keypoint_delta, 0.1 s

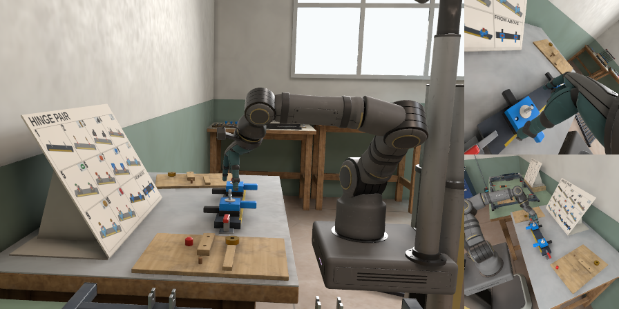R 0 234 995, -10 99 -3, -28 0 96, 60, tips 13 -10 103, 13 89 104, 5 37 62. Base. Camera 327, 0 17 99, 100 -2 0

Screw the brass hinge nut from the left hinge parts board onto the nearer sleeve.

R500498497500500505501500496t500502500i500497501m500500499 B500500500
